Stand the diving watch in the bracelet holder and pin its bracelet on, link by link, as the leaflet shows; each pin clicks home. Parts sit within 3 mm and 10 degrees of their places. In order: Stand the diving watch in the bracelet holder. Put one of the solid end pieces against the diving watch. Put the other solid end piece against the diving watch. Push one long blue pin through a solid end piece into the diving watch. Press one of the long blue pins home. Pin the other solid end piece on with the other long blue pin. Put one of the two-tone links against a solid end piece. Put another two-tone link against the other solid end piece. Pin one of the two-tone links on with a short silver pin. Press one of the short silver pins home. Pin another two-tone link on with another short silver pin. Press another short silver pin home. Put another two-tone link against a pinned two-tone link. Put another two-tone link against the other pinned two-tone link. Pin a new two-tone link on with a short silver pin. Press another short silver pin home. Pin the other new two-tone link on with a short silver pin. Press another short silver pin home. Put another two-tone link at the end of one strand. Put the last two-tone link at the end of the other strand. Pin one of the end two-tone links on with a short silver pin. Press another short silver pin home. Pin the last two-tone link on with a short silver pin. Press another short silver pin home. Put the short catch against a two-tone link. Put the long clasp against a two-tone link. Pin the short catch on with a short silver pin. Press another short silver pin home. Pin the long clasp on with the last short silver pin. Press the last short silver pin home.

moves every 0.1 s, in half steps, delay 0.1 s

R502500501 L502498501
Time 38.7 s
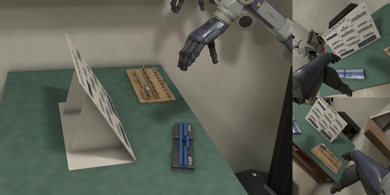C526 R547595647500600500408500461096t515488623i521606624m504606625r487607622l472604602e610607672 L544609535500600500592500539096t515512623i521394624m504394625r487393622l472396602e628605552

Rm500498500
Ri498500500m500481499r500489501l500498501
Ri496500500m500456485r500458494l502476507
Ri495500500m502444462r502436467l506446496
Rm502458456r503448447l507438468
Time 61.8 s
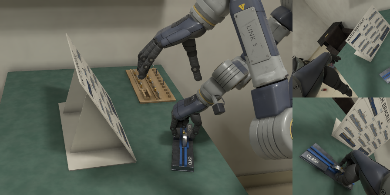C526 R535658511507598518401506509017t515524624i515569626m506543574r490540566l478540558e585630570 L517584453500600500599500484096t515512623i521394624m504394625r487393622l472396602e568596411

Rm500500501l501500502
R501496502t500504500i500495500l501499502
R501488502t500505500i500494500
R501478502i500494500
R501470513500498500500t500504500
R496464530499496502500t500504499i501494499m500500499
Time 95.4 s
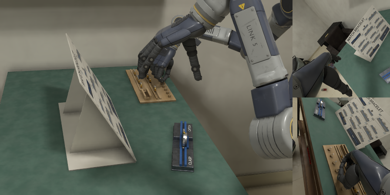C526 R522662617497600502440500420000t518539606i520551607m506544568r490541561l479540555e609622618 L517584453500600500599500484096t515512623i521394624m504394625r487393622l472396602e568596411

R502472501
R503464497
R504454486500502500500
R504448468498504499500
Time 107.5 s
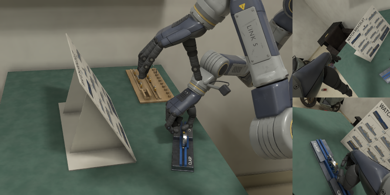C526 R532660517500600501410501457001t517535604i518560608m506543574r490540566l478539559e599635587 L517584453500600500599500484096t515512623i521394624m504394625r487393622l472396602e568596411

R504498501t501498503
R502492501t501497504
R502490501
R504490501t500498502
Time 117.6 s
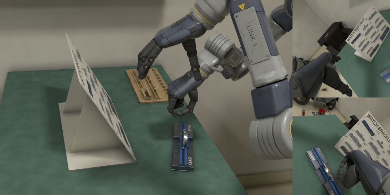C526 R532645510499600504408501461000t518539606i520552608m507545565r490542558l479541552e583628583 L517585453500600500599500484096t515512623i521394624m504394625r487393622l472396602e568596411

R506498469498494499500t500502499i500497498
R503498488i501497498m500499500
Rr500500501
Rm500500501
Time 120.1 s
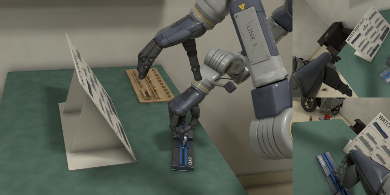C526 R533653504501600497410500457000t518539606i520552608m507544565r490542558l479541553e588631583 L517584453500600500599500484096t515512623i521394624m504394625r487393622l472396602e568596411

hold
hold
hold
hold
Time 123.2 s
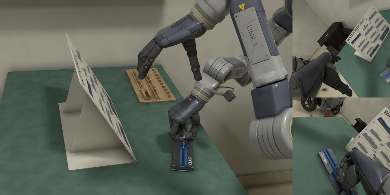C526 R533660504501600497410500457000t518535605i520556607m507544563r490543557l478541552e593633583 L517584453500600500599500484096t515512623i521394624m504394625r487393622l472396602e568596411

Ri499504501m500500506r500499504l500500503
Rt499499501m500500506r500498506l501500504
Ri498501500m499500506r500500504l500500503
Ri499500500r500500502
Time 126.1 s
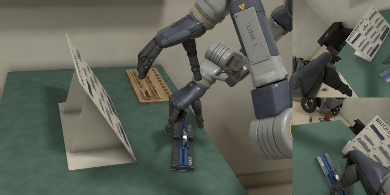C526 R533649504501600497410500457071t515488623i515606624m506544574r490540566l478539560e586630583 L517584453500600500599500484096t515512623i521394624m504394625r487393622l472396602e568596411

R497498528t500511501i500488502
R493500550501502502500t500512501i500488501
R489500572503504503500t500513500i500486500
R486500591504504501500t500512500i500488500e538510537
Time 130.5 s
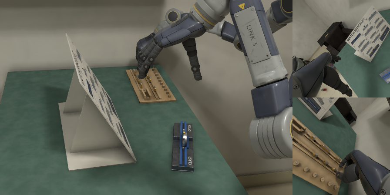C526 R504658650496598517402500478006t515531625i515562625m506543575r490540566l479539559e603616623 L517584453500600500599500484096t515512623i521394624m504394625r487393622l472396602e568596411

R501520498
R502516499
R502508499
hold
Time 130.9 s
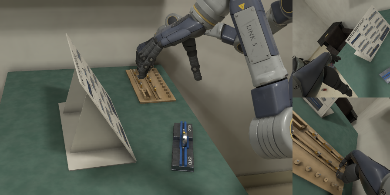C526 R505662650496599517402500478006t515531625i515562625m506543575r490540566l479539559e603616622 L517584453500600500599500484096t515512623i521394624m504394625r487393622l472396602e568596411

hold
Rt500506500i500496500
hold
Rt500506500
Rt500505500i501496500
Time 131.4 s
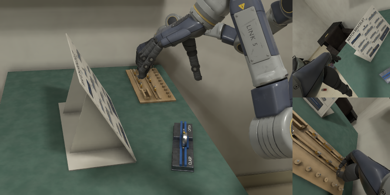C526 R504661650496598517402500478000t515536625i516559625m506543575r490540566l479539559e603617622 L517584453500600500599500484096t515512623i521394624m504394625r487393622l472396602e568596411

Rt500505500i501496500
Rt500505500i501496501
Rt500502499i500499499
Rt500506498i500495498m500500498r500501499l500500499
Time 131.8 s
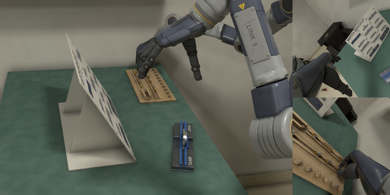C526 R504661650496598517402500478000t515540625i516557627m506543575r490540566l479539559e603617622 L517584453500600500599500484096t515512623i521394624m504394625r487393622l472396602e568596411

Ri500494497m500500497r500500497l501500497
Rt501507498i501493498m500500497
Rt501507498m500500497r500500497
Ri501494498m500500497r500500497l500501498
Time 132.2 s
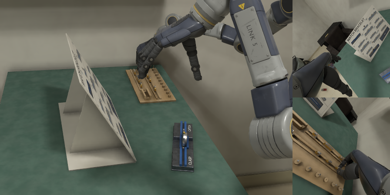C526 R504661650496598517402500478000t515540625i516556625m506544572r490540563l479539557e603617622 L517584453500600500599500484096t515512623i521394624m504394625r487393622l472396602e568596411

Rm500500497
R502494499
R502484499m500500497r500501499l500501498
R503466497
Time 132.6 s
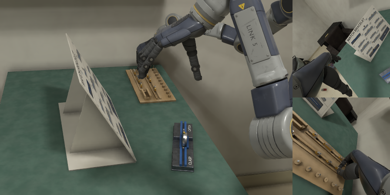C526 R504661650496598517402500478000t515540625i516556625m506544569r490540561l479540555e603617622 L517584453500600500599500484096t515512623i521394624m504394625r487393622l472396602e568596411

R505448489
R510442470500502500500r499501499
R515448444501504498500
R521464421501506498500
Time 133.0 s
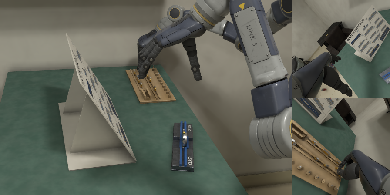C526 R506650645496598517402500479000t515540625i516556625m506544567r490541559l479541553e604616623 L517584453500600500599500484096t515512623i521394624m504394625r487393622l472396602e568596411

R525480405500506500500e524528481
R527494398498506499500
R527498398498508499500
R527500398500508500500
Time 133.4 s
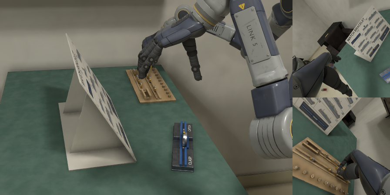C526 R512647622497598517401500485000t515540625i516556625m506544567r490541559l478541553e610624616 L517584453500600500599500484096t515512623i521394624m504394625r487393622l472396602e568596411

R528500396500506500500
R528500396498506499500
R527498398501508498500e500520469
R527498399501508498500e495516472
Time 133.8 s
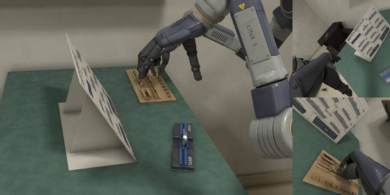C526 R517647602498599517401499490000t515540625i516556625m506544567r490541559l478541553e612630609 L517584453500600500599500484096t515512623i521394624m504394625r487393622l472396602e568596411

R527500398500508500500e492516469
R527500398500508500500
R527500398500506500500
R527500398498506499500
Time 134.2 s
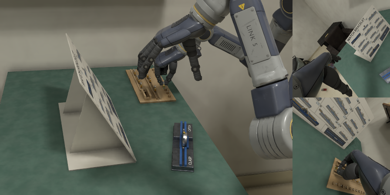C526 R523647577499598518400500496000t515540625i516556625m506544567r490541559l478541553e610634600 L517584453500600500599500484096t515512623i521394624m504394625r487393622l472396602e568596411

R527500398498508499500
R527498399500508500500e460496479
R529500398501506498500
R527500399500506500500
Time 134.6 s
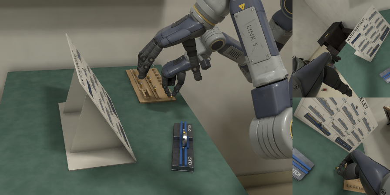C526 R528646557500598517400500501000t515540625i516556625m506544567r490541559l478541553e605635596 L517584453500600500599500484096t515512623i521394624m504394625r487393622l472396602e568596411

R527500399500508500500
R528502404500508500500
R524508411500506500500
R520520431498504499500e470492465
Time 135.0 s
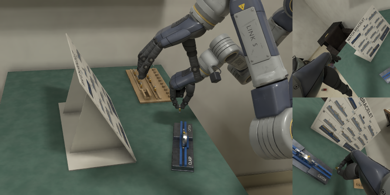C526 R534647535501598518400500507000t515540625i516556625m506544567r490541559l478541553e594633587 L517585453500600500599500484096t515512623i521394624m504394625r487393622l472396602e568596411

R514532456
R508536479498502499500
R506530493
R502518501
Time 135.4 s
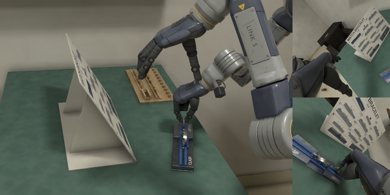C526 R536654527502598517400500509000t515540625i516556625m506544567r490541559l478541553e591633582 L517584453500600500599500484096t515512623i521394624m504394625r487393622l472396602e568596411

R501508502
hold
hold
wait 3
R503500503
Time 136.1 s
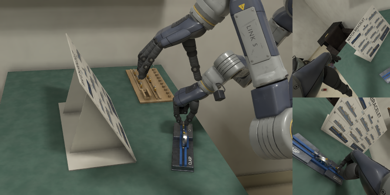C526 R536656527502599517400500509000t515540625i516556625m506544567r490541559l478541553e593633582 L517584453500600500599500484096t515512623i521394624m504394625r487393622l472396602e568596411

R503500505
hold
R502498501
R502498501
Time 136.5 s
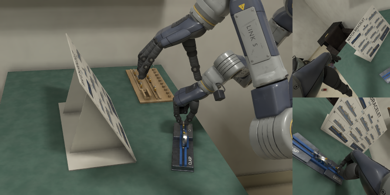C526 R536656527502599517400500509000t515540625i516556625m506544567r490541559l478541553e593634582 L517584453500600500599500484096t515512623i521394624m504394625r487393622l472396602e568596411

hold
R502500501499502504500
R502502499498502506500
R505504497497504505500
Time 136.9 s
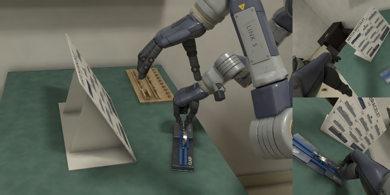C526 R536656527500599516401498510000t515540625i516556625m506544567r490541559l478541553e594634582 L517585453500600500599500484096t515512623i521394624m504394625r487393622l472396602e568596411

R505504497494504507500
R505504497494504507500t501506498i501495498l500500501
R504506499496504507500
R502512501
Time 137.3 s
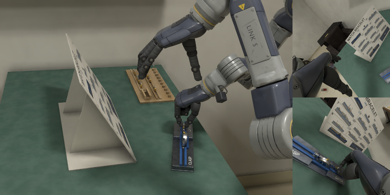C526 R536657526496599513401495513000t515540625i516556625m506544567r490541559l478541554e596635582 L517584453500600500599500484096t515512623i521394624m504394625r487393622l472396602e568596411

R502516501
R502512499
R502506494
R502502492
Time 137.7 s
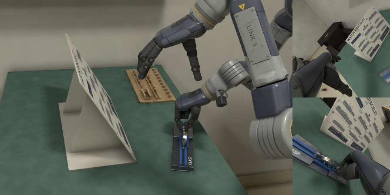C526 R536660525495599513401493514000t515541624i516556625m506544567r490541559l478541554e598636582 L517584453500600500599500484096t515512623i521394624m504394625r487393622l472396602e568596411

R502500492
hold
Rt501504499i500496499
Rt500501500i500499500
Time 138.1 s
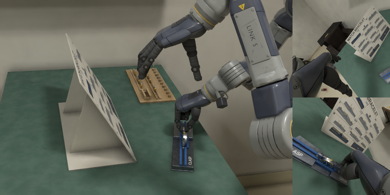C526 R536660524495599513401493514000t515541624i516557625m506544567r490541559l478541554e597636581 L517585453500600500599500484096t515512623i521394624m504394625r487393622l472396602e568596411

Rt500499500i500501500
Rt500498500i500502500
Rt500497500i500503500
Rt500496500i499504500
Rt500493500i499505500m500500502r500500502l500499502
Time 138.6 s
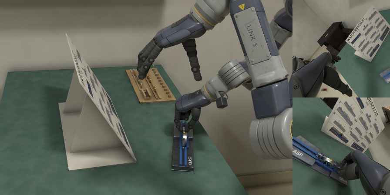C526 R536660524495599513401494514000t515539625i516559625m506544567r490541559l478541554e597636581 L517585453500600500599500484096t515512623i521394624m504394625r487393622l472396602e568596411

Ri499502500l501499504
R502498501i500501500m500500502
Rm500500502r500500502l501499503
Rm500500502r500500502l500500502
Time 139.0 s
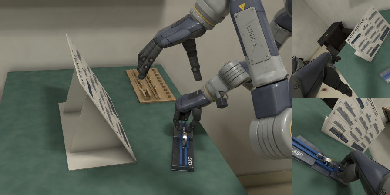C526 R536660524495599513401494514006t515532625i516562625m507544569r490541562l479539558e597636581 L517584453500600500599500484096t515512623i521394624m504394625r487393622l472396602e568596411

Rm500500502r500500502
Rm500500502r500500502l500500501
Rm500500502r500500502
Rm500500502
R501498502m500500502r500499501
R501488502m500500502
R501478502r500499501
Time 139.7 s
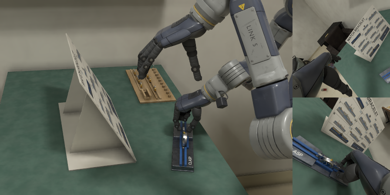C526 R536659524495599513401493514006t515532625i516562625m507543573r490541565l478539559e597636581 L517584453500600500599500484096t515512623i521394624m504394625r487393622l472396602e568596411

R499466512e481490507
R495458528502498499500
R488462555505494497500
R481472578507490498500
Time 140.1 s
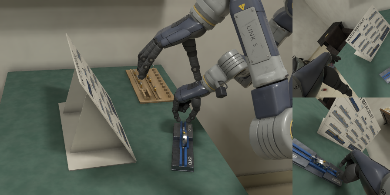C526 R535652528495599514401494512006t515532625i516562625m507543574r490540566l478539559e594634583 L517585453500600500599500484096t515512623i521394624m504394625r487393622l472396602e568596411

R479486594509488498500
R478496600509488498500e540504544
R475498601509488496500
R475498601509488496500
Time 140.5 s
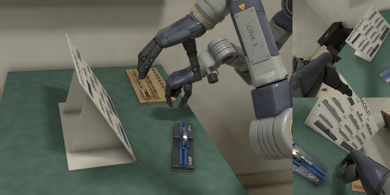C526 R530650548496598520400495503006t515532625i516562625m507543574r490540566l478539559e601635591 L517584453500600500599500484096t515512623i521394624m504394625r487393622l472396602e568596411

R475500601509488498500
R475500601511486499500e531494537
R475500601511486499500e523488539
R475500601511488499500e519486538
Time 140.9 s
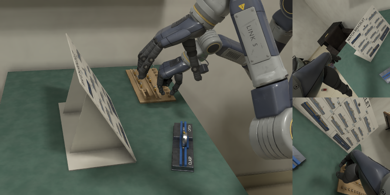C526 R524649570496596527400498493006t515532625i516562625m507543574r490540566l478539559e609635599 L517584453500600500599500484096t515512623i521394624m504394625r487393622l472396602e568596411

R475500601508488500500e517484538
R476498599508488500500
R479500596510490501500
R481504588508490500500
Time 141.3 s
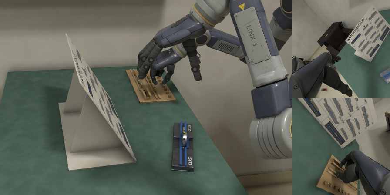C526 R518650592494594533401499484006t515532625i516562625m507543574r490540566l478539559e613631607 L517584453500600500599500484096t515512623i521394624m504394625r487393622l472396602e568596411

R484510568506492500500
R490516545504494501500
R496520522
R500518506502500501500
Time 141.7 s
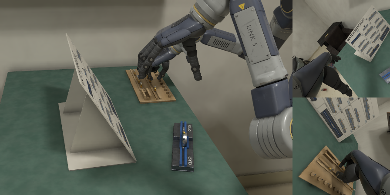C526 R514653606492593536402500478006t515532625i516562625m507543574r490540566l478539559e615629612 L517584453500600500599500484096t515512623i521394624m504394625r487393622l472396602e568596411

R502510501
R502504499
hold
hold
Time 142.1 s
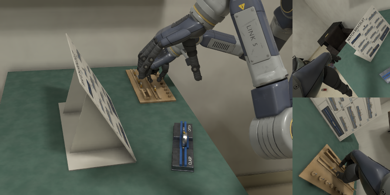C526 R514655606492593537402500478006t515532625i516562625m507543574r490540566l478539559e615629611 L517584453500600500599500484096t515512623i521394624m504394625r487393622l472396602e568596411

hold
hold
hold
R502498499
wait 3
R502506501e501496504
R502516501
R502522501500498500500
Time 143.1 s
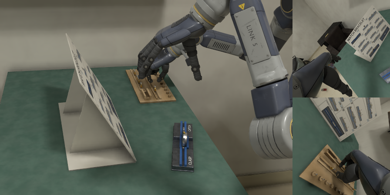C526 R514656606492593537402500478006t515532625i516562625m507543574r490540566l478539559e616629611 L517584453500600500599500484096t515512623i521394624m504394625r487393622l472396602e568596411

R502524499
R502522501
R502518501
R502508501
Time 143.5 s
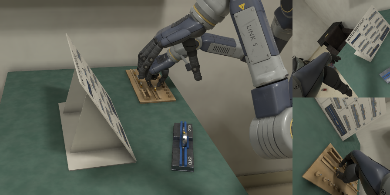C526 R514660605492593537403500478006t515532625i516562625m507543574r490540566l478539559e617631609 L517584453500600500599500484096t515512623i521394624m504394625r487393622l472396602e568596411

R502502501
hold
Rt500505500i500496500
hold
Rt500506500i500495500
